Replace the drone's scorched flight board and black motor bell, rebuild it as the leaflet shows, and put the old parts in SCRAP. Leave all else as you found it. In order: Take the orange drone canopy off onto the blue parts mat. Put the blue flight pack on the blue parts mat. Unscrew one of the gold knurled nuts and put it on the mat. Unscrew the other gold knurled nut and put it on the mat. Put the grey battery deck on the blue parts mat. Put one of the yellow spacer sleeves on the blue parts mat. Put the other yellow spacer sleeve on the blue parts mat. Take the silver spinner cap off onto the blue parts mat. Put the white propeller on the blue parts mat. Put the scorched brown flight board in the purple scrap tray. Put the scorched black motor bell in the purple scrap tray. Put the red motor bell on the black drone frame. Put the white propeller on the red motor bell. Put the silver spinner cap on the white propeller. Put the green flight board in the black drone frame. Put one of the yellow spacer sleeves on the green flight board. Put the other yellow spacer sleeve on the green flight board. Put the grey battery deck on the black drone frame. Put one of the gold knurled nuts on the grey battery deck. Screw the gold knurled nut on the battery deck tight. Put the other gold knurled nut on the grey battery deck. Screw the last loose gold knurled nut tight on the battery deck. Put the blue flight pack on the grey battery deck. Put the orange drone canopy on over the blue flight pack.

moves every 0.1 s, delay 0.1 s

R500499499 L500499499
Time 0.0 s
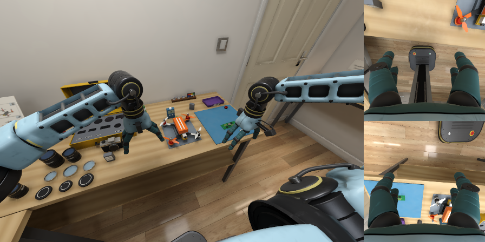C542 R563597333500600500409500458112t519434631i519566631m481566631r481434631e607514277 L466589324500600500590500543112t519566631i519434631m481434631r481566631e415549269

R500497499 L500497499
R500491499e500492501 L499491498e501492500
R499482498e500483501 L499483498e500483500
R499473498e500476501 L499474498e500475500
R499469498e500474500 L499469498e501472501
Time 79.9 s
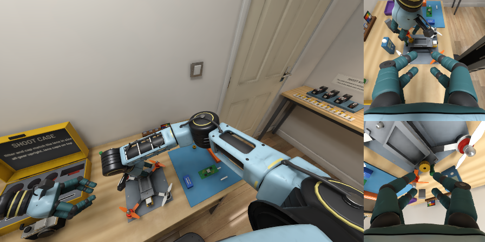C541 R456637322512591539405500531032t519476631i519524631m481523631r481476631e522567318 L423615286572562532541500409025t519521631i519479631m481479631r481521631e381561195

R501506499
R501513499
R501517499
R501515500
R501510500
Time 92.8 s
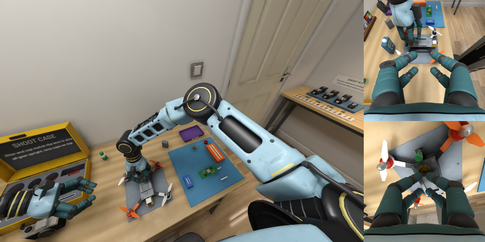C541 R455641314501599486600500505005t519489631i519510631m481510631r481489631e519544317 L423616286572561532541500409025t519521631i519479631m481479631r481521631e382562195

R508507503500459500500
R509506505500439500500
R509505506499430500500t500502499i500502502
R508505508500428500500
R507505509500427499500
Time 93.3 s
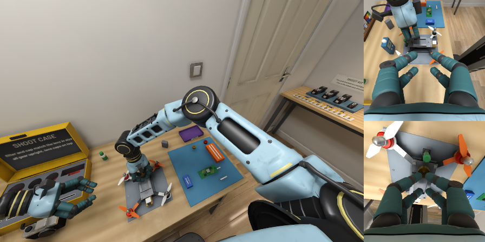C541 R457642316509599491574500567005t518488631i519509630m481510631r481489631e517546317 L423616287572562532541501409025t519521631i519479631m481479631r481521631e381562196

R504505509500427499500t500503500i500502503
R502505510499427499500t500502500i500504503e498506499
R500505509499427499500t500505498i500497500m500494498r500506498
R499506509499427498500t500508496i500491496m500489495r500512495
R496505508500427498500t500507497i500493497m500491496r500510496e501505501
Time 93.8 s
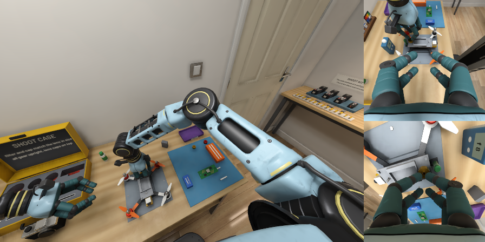C541 R459641321512599504475499597005t518488631i519509630m481508630r481492630e517547317 L423616287572562532541500409025t519521631i519479631m481479631r481521631e381562195

R495505506500427498500t501506498i500495498m500495498r500505498e502502501
R493504505501427499500t501506497i500495498m500495497r500506497e503502502
R492504503501427499500t500507497i500492497m500492496r500508496e505503503
R491504501501427499500t500507497e506506504
R491504498501427499500t500510496i500488495m500488494r500512494e506506504
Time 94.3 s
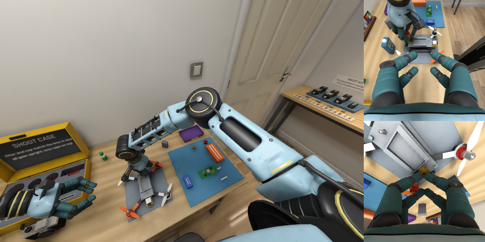C541 R455642323502599514403499522003t518489630i519508629m481506629r481494629e519548318 L423616286572562532541500409025t519521631i519479631m481479631r481521631e381562195

R492504496501427499500t500513494i500484493m500485492r500515492e506506504
R493504494501427500500m500484492r500516492e508507505
R494504492501427500500e509508505
R496504490501427500500m500485492r500515492e508512505
R495503489501427500500t501498502i500508504m500505502r500495502e508512504
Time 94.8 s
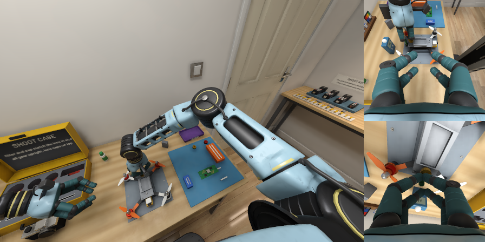C541 R452642322489599509435500424000t518491629i519502627m481505629r481495629e523549320 L423616286572562532541500409025t519521631i519479631m481479631r481521631e381562194

R496503488501427500500e507514504
R498503488500427500500t500498502i500508504e507516503
R501504489500427501500i500508504e504515502
R504504490499427501500i500508503
R506504490499427501500i500509504
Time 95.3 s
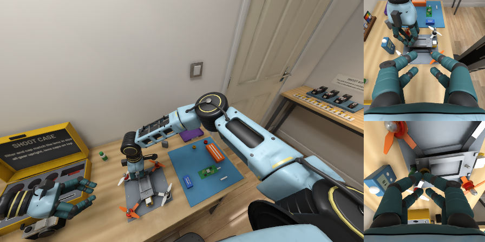C541 R451642318488599496538501408000t519489631i519505629m481510631r481490631e526554322 L423616286572562532541500409025t519521631i519479631m481479631r481521631e381562195

R508504491500427500500t499499501i500510504
R510504492500428500500i500511505e496511498
R509501494499445500500
R506496496499468500500i500512505
R504495498i500513505
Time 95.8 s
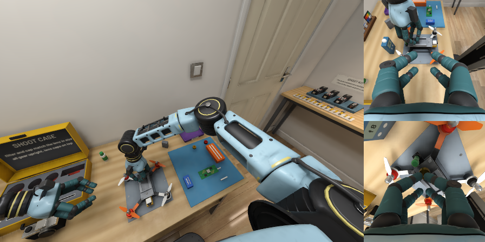C541 R454641315498599488598500480002t518489632i519507630m481510631r481490631e526557322 L423616286572561532541500409025t519521631i519479631m481479631r481521631e381562195

hold
Rt500501499i500501500
Ri500495498
Ri500493497
hold
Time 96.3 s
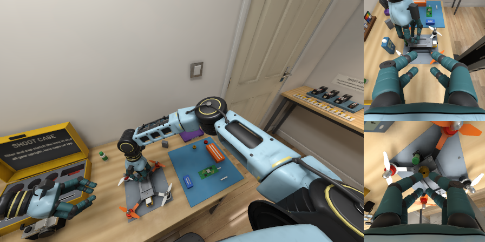C541 R454640314498599487599500486009t518490631i519515633m481510631r481490631e526557322 L423616286572562532541500409025t519521631i519479631m481479631r481521631e381562194

R499499500500517501500
R496499502500541501500e501496501
R494499504500561501500e502493502
R494500505499569500500e501491501 Le500501500
R495500506499571500500e499492500
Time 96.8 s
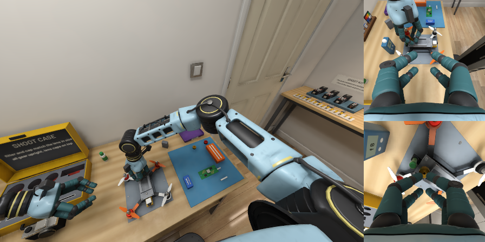C541 R452640315492599490581501441005t518490631i519511631m481510631r481490631e527555322 L423616286572562532541500409025t519521631i519479631m481479631r481521631e381561194

R496498507499571501500e497489499
R498500508500572501500e496489498
R500499509500572501500e493490497
R503500509500572500500e493490496
R505500509499572500500e491490495
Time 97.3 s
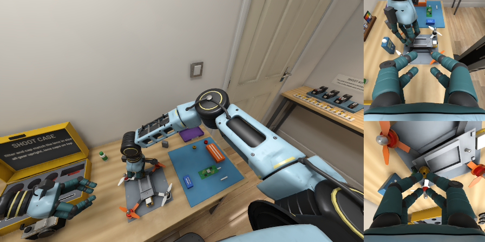C541 R451640319486599503485501401005t518490631i519511631m481510631r481490631e526551322 L423616286572561532541500409025t519521631i519479631m481479631r481521631e381562194

R507500508499572501500e489490494
R508499507500572501500
R510499505500571500500
R510499503500571500500e489498494
R511500501500572500500e490499494
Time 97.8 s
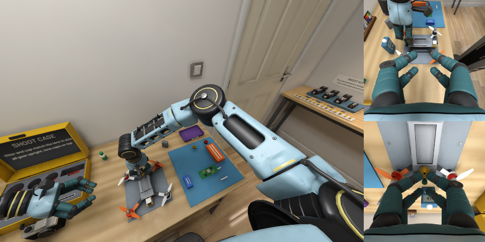C541 R454640323495599513405500468005t518490631i519511631m481510631r481490631e523547320 L423616286572561532541500409025t519521631i519479631m481479631r481521631e381562194

R511500498500572500500e491498494
R511500496500572500500e492501495
R510499494500571500500e492500495
R509499493500571501500e495501497
R507499492500572501500e495500497
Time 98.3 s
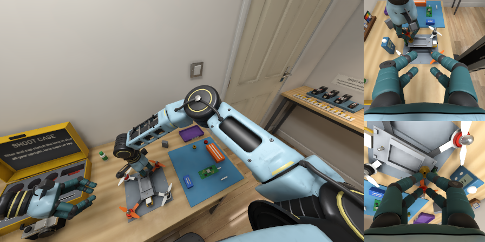C541 R458640322510599510428500569005t518490631i519511631m481510631r481490631e519546317 L423616286572561532541500409025t519521631i519479631m481479631r481521631e381562194

R505500491500572501500e496501498
R503500490500572500500e497501498
R501499489500571500500
R499499490499571500500e504506503
R497499491499571501500e507506505
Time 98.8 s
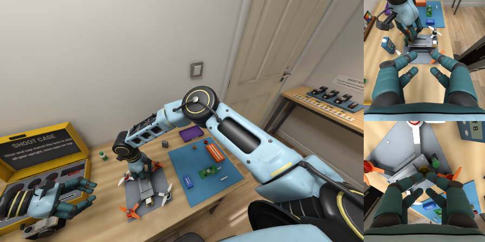C541 R459640317513599497528499596005t518490631i519511631m481510631r481490631e518546316 L423616286572561532541500409025t519521631i519479631m481479631r481521631e381562195

R495500492499572501500e506503504
R494500493500572500500e503499502
R493500494500571500500e496487496
R494503497500554500500e491485492
R497507499e491492493
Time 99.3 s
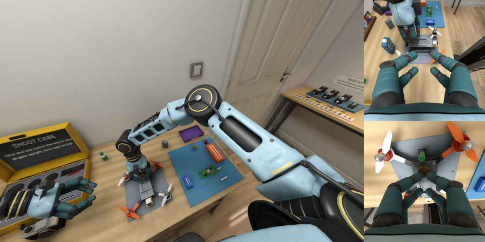C542 R456641314503599487598500521005t518490631i519511631m481510631r481490631e519545317 L423616286572562532541500409025t519521631i519479631m481479631r481521631e381562194

R502507500500494500500e496505498
R507506502500461500500t501499501e499512501
R510506504500440499500i500499500e500517502
R511505505500430499500t501497502e502520504
R510505506500427499500i500498500
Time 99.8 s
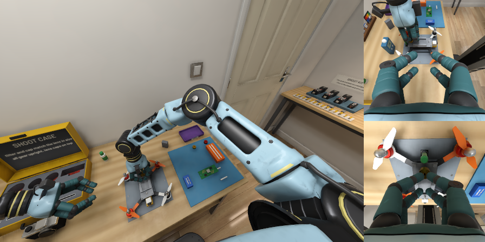C541 R456641315506599489587500550003t519492629i519512631m481510631r481490631e517545317 L423616287572562532541500409025t519521631i519479631m481479631r481521631e381562195

R509505507500427498500t500495503
R507505508500427498500t499494503
R505505509500427498500e497508499
R503505509500427498500t499493504e498505499
R501505509500427498500t499492504e498503499
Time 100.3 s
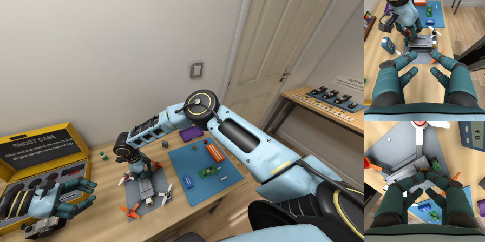C541 R459642319512599501496499600002t519493629i519511631m481510631r481490631e519549318 L423616287572561532541500409025t519521631i519479631m481479631r481521631e381562195

R499505509501427498500t499491504i500498499e500503500
R497505508501426498500e502503501
R496505507502426498500t499490504e501502501
R495505505502427498500t499489504i500499500e502504502
R494505503502427499500e504503503
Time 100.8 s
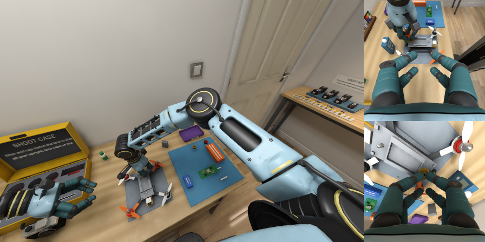C541 R456641323505599512410499543002t519492630i519510631m481510631r481490631e520548319 L423616287572561532541501409025t519521631i519479631m481479631r481521631e381562195

R493506501501427499500t499489504e507506504
R493506499502427499500t499488504i500501500e508505504
R494506498502427500500i500501500e506507504
R494506496502426500500e507508504
R496506495502426500500t499488504e509511505
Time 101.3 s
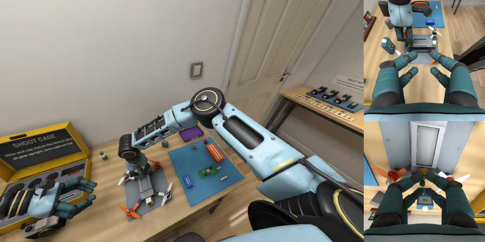C541 R452641322492599510420500440003t518491630i519510631m481510631r481490631e523549321 L423616287572561532541501409025t519521631i519479631m481479631r481521631e381562196

R497506493501427501500e508511504
R499506493501427501500
R500506492501427501500t500488504
R502506492501427501500
R504506492500427501500e503515501
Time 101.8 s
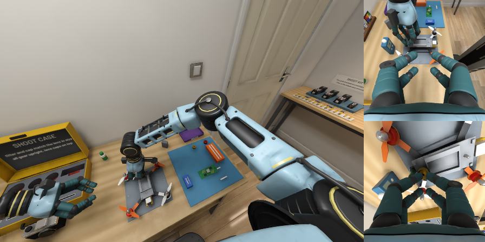C541 R450641318487599498517500401005t518490631i519511631m481510631r481490631e526553323 L423616287572562532541501409025t519521631i519479631m481479631r481521631e381562196

R506506493500427501500t500488504e501514500
R508506494499426501500e499512499
R509506495499427501500e496511498
R507503497499444500500t499488505e497509498
R504498498499467500500e499504499
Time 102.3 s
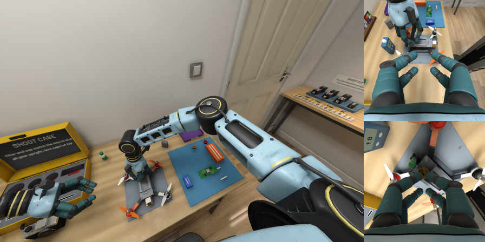C541 R453641315496599488595500468005t519489631i519511631m481510631r481490631e526557322 L423616287572562532541501409025t519521631i519479631m481479631r481521631e381562195

R502497499
Rt500490503
Rt501506497
R503498499t501510496
Rt500509496
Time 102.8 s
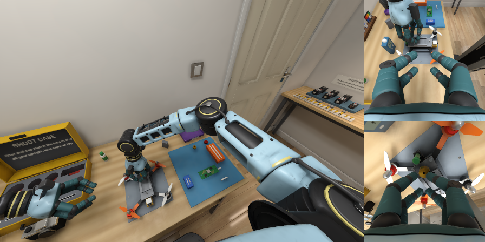C542 R454640314498599487599500486012t518482634i519511631m481510631r481490631e527557322 L423616286572561532541500409025t519521631i519479631m481479631r481521631e382562194

Rt500505498
hold
R500500500500507500500
R497500501500529500500
R495500503500551501500e501494501
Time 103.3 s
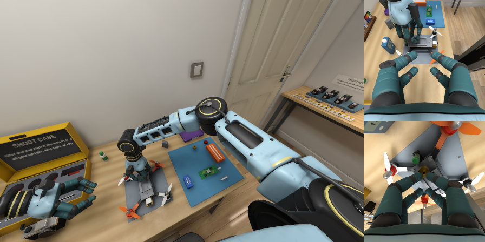C542 R454640314498599487598500481005t519489631i519511631m481510631r481490631e527557322 L423616286572561532541500409025t519521631i519479631m481479631r481521631e381562194

R494499504500566501500
R494499506500570501500
R495499507500572501500e498490500
R497500508499572501500e496489499 Le499502501
R499499509499572501500e495488498
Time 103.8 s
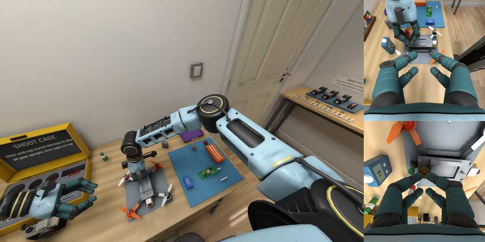C541 R451641317487599495538501408005t519489631i519511631m481510631r481490631e528555322 L423617286572561532541500409025t519521631i519479631m481479631r481521631e381562195

R501499509499571500500e492489496
R504499509500571500500e490489495
R506500508500572500500e490493495
R508499507500572501500e490494495
R509499506500572501500e489494494
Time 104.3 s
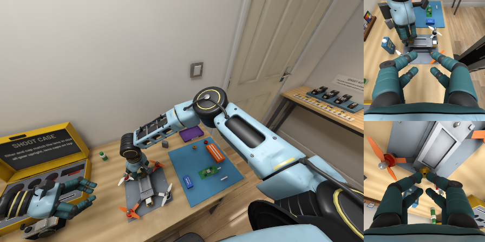C541 R452640321489599509436500423005t519489631i519511631m481510631r481490631e525549321 L423616286572562532541500409025t519521631i519479631m481479631r481521631e381561195

R510499504500572501500e489496494
R511500502499572500500e489498494
R511500500499572500500e491501495
R511500497500571500500e492501495
R510500495500571500500e492501495
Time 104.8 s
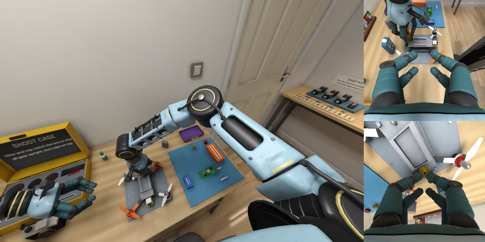C541 R456640323503599513402500522005t519489631i519511631m481510631r481490631e521547319 L423616286572562532541500409025t519521631i519479631m481479631r481521631e381561195

R509499493500571500500e494501496
R508499492500572500500e495502497
R506499491500572500500e496500497
R504500490500572501500
R502500490500571501500
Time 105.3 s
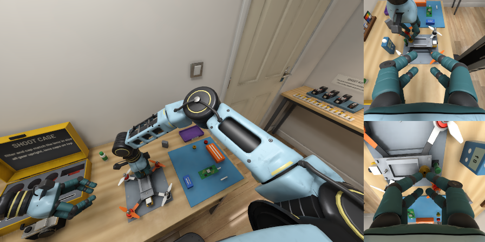C541 R459640320513599504474500597005t519489631i519511631m481510631r481490631e518547317 L423616286572562532541500409025t519521631i519479631m481479631r481521631e381561195

R500500490500571500500e501501500
R498499491500571500500e501499500
R496499491500572500500e500495499
R494499492500572500500e501493499
R493499494499572501500e502492500
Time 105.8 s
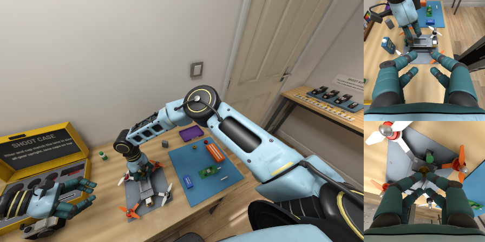C542 R458640315509599490574500567005t519489631i519511631m481510631r481490631e519546317 L423616286572562532541500409025t519521631i519479631m481479631r481521631e381561195

R493501496499564501500e497490497
R496505498500542500500e494493495
R500508499500513500500e492501496
R505507501500477500500e496508499
R509506502500449500500
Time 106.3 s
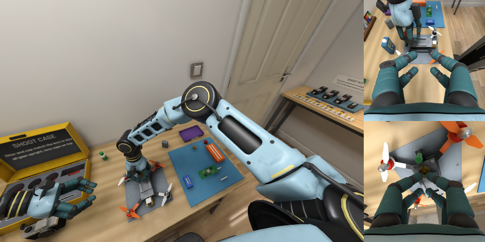C541 R455641315501599487600501508005t518490630i519511631m481510631r481490631e517542316 L423616286572561532541500409025t519521631i519479631m481479631r481521631e381561195

R511506504500433499500i500499500e503520504
R511505505500428499500
R510505507500427498500t500497502
R508505508500427498500i500498499
R506505509500427498500e496509499
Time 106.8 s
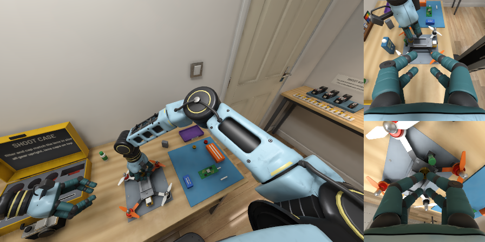C541 R458641317511599494548500588004t519491630i519512632m481510631r481490631e518547318 L423616287572562532541500409025t519521631i519479631m481479631r481521631e381561195

R504505510500427498500t499496503i500497499e496504498
R502505510501427498500t499495503e496502498
R500505509501427498500e500504500
R498505509501427498500t499494503e501505501
R496505508501427498500i500496499e503505502
